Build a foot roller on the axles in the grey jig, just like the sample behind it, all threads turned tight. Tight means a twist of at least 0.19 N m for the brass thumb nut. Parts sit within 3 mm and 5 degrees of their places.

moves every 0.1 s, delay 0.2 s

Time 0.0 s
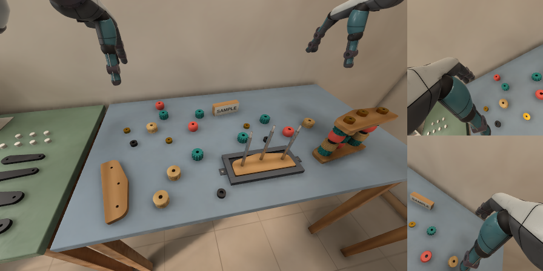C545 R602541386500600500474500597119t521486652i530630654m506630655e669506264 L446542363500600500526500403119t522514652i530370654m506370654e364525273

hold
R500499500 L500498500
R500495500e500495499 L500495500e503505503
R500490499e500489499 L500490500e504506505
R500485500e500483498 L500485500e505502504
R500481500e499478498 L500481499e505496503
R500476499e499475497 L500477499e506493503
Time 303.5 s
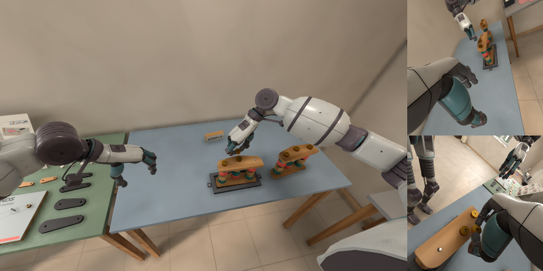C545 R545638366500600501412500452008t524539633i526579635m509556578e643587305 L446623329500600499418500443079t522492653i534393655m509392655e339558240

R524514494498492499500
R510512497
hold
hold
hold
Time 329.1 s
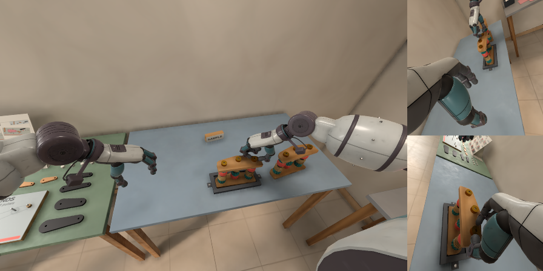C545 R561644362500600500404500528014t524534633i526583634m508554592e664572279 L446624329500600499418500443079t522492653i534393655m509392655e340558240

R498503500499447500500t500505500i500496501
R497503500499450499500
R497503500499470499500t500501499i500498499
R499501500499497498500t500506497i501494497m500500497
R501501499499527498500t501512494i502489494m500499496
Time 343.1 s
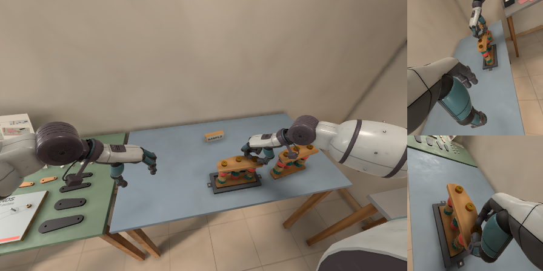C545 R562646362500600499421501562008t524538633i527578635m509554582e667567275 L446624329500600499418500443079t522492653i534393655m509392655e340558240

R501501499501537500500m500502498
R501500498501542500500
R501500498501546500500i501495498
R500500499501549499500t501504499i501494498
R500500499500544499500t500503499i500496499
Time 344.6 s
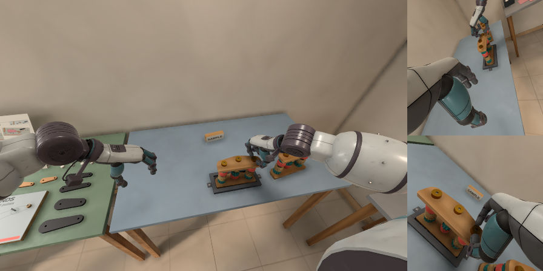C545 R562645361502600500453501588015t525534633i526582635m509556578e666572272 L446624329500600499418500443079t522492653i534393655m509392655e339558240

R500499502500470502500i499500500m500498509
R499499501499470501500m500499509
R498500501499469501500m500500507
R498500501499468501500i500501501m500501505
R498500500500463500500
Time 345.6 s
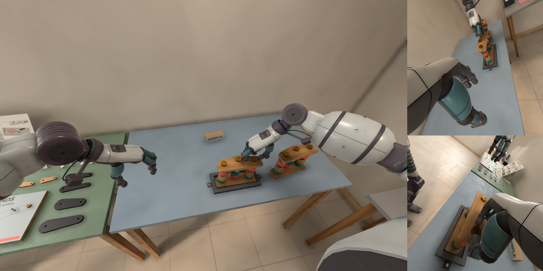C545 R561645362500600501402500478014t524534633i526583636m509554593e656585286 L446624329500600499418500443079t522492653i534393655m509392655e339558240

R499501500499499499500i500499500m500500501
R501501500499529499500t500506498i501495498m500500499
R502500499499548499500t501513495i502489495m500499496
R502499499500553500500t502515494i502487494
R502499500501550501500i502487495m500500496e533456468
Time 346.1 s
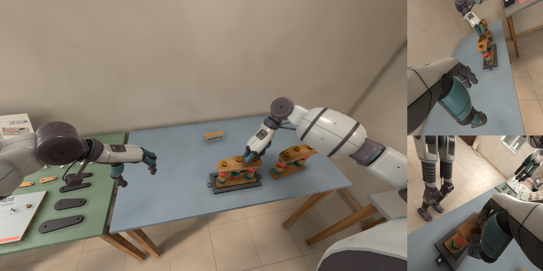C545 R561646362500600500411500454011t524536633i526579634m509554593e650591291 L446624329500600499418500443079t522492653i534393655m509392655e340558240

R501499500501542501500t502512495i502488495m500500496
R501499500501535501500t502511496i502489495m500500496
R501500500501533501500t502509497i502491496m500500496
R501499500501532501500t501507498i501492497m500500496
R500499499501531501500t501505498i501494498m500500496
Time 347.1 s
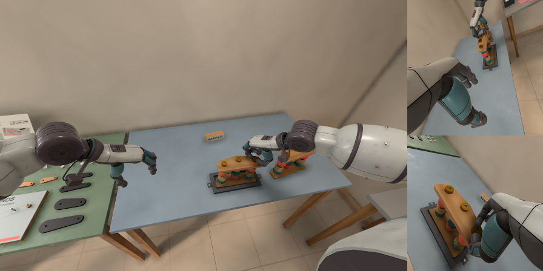C545 R562646362500600499439501580008t524537633i527578635m509554580e667566274 L446624329500600499418500443079t522492653i534393655m509392655e340558240

R501500499500547499500t501503499m500501499
R501500499500550499500
R499499499500540498500
R499499499500520498500
hold
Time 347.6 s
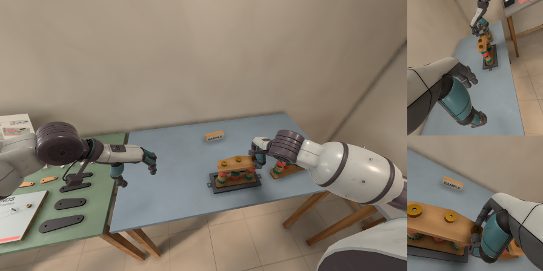C545 R562646361498600499515501599010t524537633i526578635m509556579e656597271 L446624329500600499418500443079t522492653i534393655m509392655e339558240

R500500499t502502499
Rt502503499m500500501
Rt501502499i500498499
R500499500t499500500i500500501m500500499
R500498500500489500500i500501500m500500499
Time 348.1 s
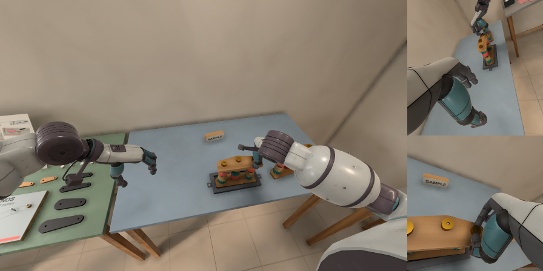C545 R562646361499600500532500595010t523537633i526578635m509556578e650606273 L446624329500600499418500443079t522492653i534393655m509392655e339558240

R500497501500469500500t500499500
R501496501500455500500i500501499
R501496501500450501500t501498500i500501500
R499497501500453502500t500497500i499503500
R498498502500461502500t500498500
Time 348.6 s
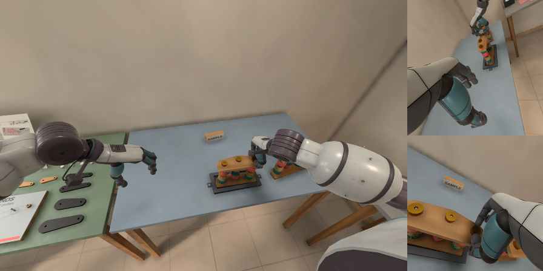C545 R562645361501600499494501600012t523536633i526580635m509556578e660589271 L446624329500600499418500443079t522492653i534393655m509392655e340558240

R499499502500467502500m500500501
R500500502499469501500t501500501i500501500m500499507
R501500502499469501500
R500501501500469501500t501500500m500500507
R500501501500469501500t501502500i500498500m500500509
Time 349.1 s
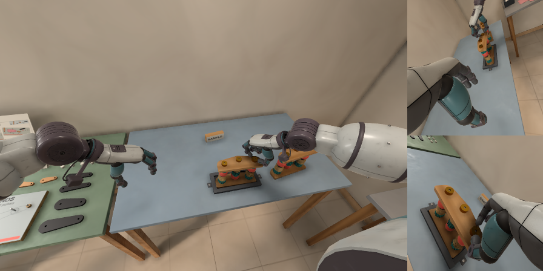C545 R562644362501600499430501572016t523533633i526583635m509555580e667564275 L446624329500600499418500443079t522492653i534393655m509392655e340558240

R499502501499467501500t501505500i501495500
R498503501499464501500t500505500
R498503500499468501500i501495500m500500502
R499502500499482500500t500499500i500501500
R500502500t500502498i500495498m500500499
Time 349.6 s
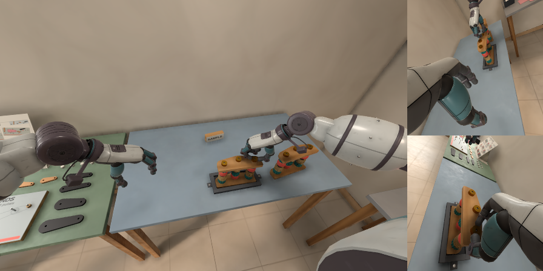C545 R561645362500600500402500519010t524537633i526580636m509555592e663574279 L446624329500600499418500443079t522492653i534393655m509392655e340558240

Rt501509495i502489494m500499496
Rt502516493i503483492
Rm500500496
Rt502516493i503483492m500500496
Rm500500496
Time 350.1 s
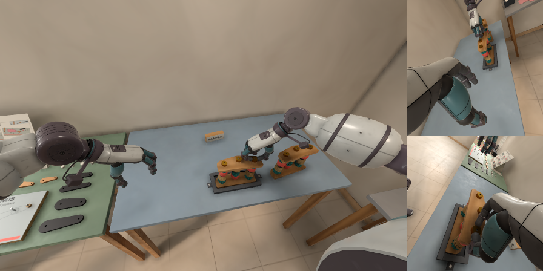C545 R561646362500600500400500503008t524538632i526578635m509554590e660579282 L446624329500600499418500443079t522492653i534393655m509392655e340558240

R500501500500506500500m500500496
R501501500500520500500m500500496
R502501500500532500500
R502501500500536500500m500500496e515469486
R502501499501535500500e510485484
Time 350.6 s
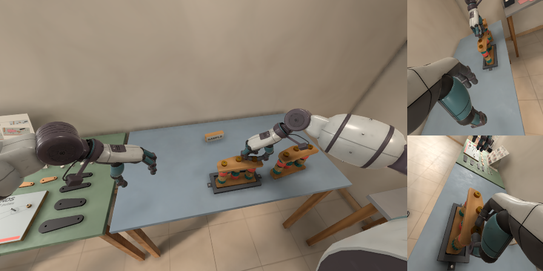C545 R561646362501600499401501516008t524538632i526577635m509554584e662576280 L446624329500600499418500443079t522492653i534393655m509392655e340558240

R501501499501535501500e505508479
R500501499501537501500t505516493m500502498e498536474
R501501499501539500500e492551473
R502501499501530500500
R501501500501515500500
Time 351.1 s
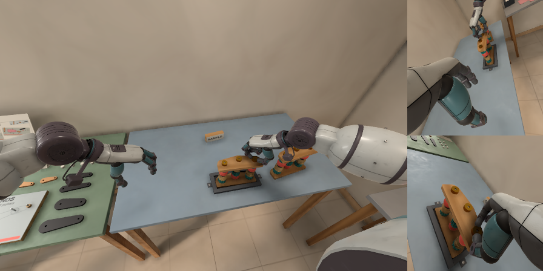C545 R562646362500600499431501572008t520537632i527577635m509555579e666575271 L446624329500600499418500443079t522492653i534393655m509392655e340558240

R500501500501505499500
R500501500
Rt509517493
hold
R500501499500508500500
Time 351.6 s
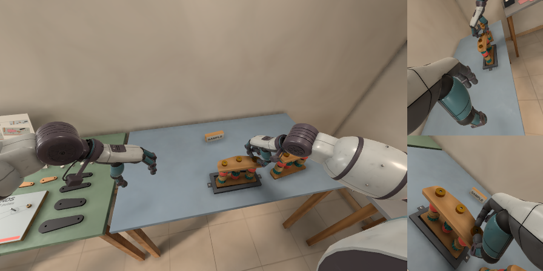C545 R562646362500600500452500588009t519538632i527577635m509556578e664586266 L446624329500600499418500443079t522492653i534393655m509392655e340558240

R500501499500519500500
R501501499500520500500
hold
R501501500500504500500
Rt509517493
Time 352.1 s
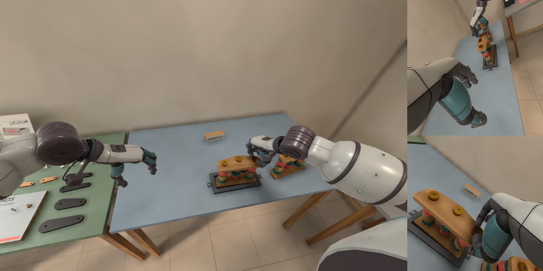C545 R562646362499600499469500595009t520538632i527577635m509556578e660594264 L446624329500600499418500443079t522492653i534393655m509392655e340558240

hold
R502501500500508499500
R502501499500520499500
R501501499501520500500
R501501500501511500500
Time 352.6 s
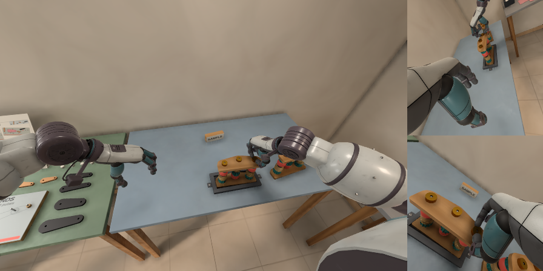C545 R562646362499600499475501597009t521538632i527577635m509556578e659596264 L446624329500600499418500443079t522492653i534393655m509392655e340558240

hold
Rt510517493
Rt509516494i502484492
Rt505508497i501492496
Rt499500500i500499500
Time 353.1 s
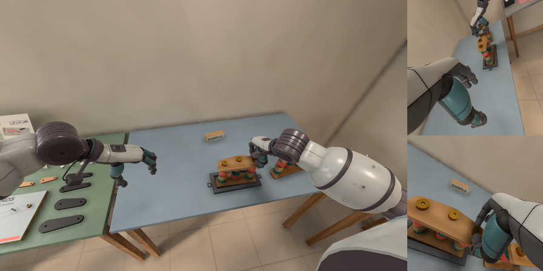C545 R562645361499600500491500600009t520538632i527577636m509556578e655603263 L446624329500600499418500443079t522492653i534393655m509392655e340558240

Rt500499500i500501500
hold
Rt501498500i500501500
R501501500t500497500i500502500
Rt500495501i500504500
Rt500496500i500504499
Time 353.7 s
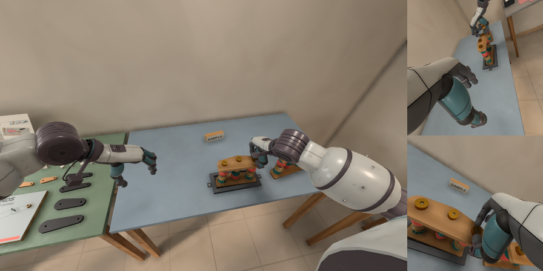C545 R562646361500600500493500600011t520536632i527579636m509556578e655604263 L446624329500600499418500443079t522492653i534393655m509392655e340558240

Rt500499500
Rt501501500i499502500m500499504
Rt503501501i499500500m500498509
R501499500m500498509
R501498500500486500500t503500501m500499509
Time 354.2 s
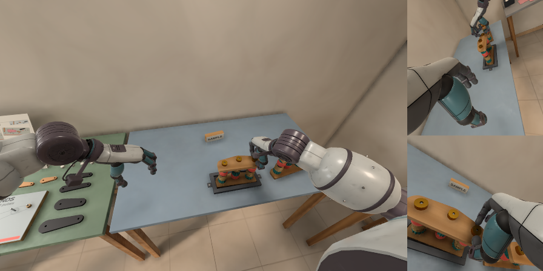C545 R562646361500600500493500600017t521533632i527584635m509555580e655604263 L446624329500600499418500443079t522492653i534393655m509392655e340558240

R500497501499464500500m500500506
R500497501499455500500
R500498502500459501500m500501502
R499500501500464501500e512449519
R499500502500466501500t500503500i500497500m500500501
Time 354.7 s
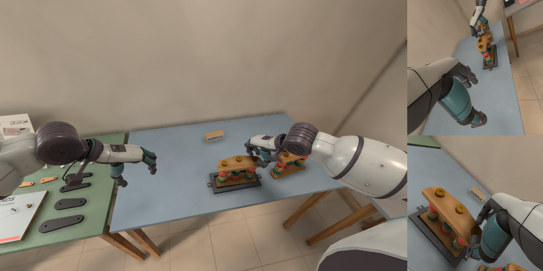C545 R562645362501600499447501585016t524533634i526583635m509554592e663586266 L446624329500600499418500443079t522492653i534393655m509392655e339558240

R500500502500467501500t500505500i500495500
R500503501499467501500i500495500
R500502501499470501500i500495500
R499502500499482501500t500497500i500499500
R499502500t500504497i501494497m500500498
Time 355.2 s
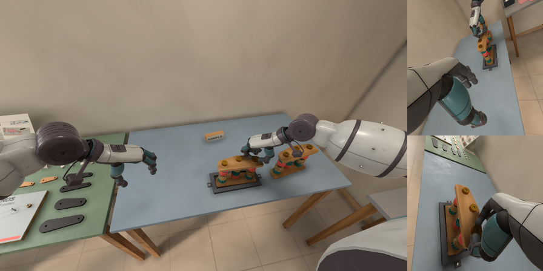C545 R562646362501600500408501539010t524537634i526579636m509554593e665574275 L446624329500600499418500443079t522492653i534393655m509392655e340558240

R500502500500499500500t501511495i502488494m500499496
Rt502514494i503487493
Rt501508497i501491496m500500496
R500500500t501506498i501492497m500500496
Rm500500496
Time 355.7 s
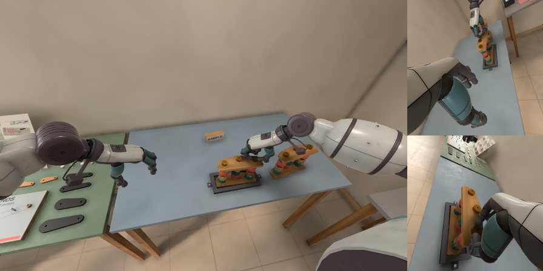C545 R562646362500600500404500529008t524538632i527578635m509553589e663578276 L446624329500600499418500443079t522492653i534393655m509392655e340558240

R500500500500503500500m500500496
R501501500500515500500m500500496
R502501499500528500500e509483490
R501500499500533500500t502510497i502490496m500500496e506502482
R500501499500535500500t503511496i502488495m500501497e498533474
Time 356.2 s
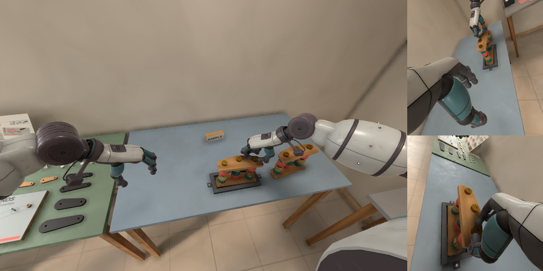C545 R562646362500600499410501543008t523537633i526577635m509554583e664575275 L446624329500600499418500443079t522492653i534393655m509392655e340558240

R502501500500537500500t503513495i502487494e491548472
R503501500501534500500t504515494i502485493m500502498
R503501501501521500500t505516493i503483491
R502501501501509500500
hold
